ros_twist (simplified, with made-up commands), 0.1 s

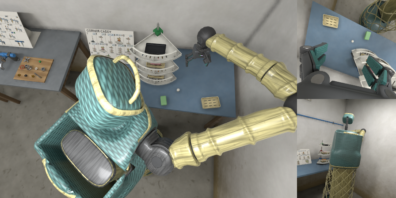R 627 -39 430, 1 0 -100, -64 77 -1, 104. Base. Camera 52 -221 1297, 22 27 -94, 66 -75 -6

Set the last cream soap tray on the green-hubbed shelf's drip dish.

twist: {linear: {x: 0.049, y: -0.192, z: -0.206}, angular: {x: 0.02, y: 0.01, z: -1.25}}
gripper: {position: 0.105}
cmd_vel: {linear: {x: 0.000, y: 0.000}, angular: {z: 0.00}}
